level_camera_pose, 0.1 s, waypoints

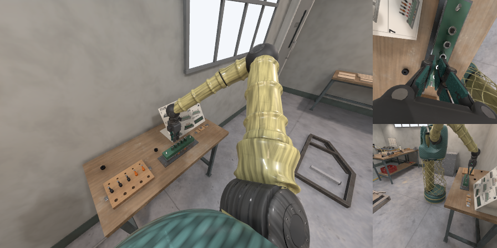R -80 648 614, -1 100 -1, 67 0 -74, 11. Base. Camera 1609, 0 64 76, 100 0 0
R480662403499600499567500426011 B500500500

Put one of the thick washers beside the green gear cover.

R496664422500600499567499426018
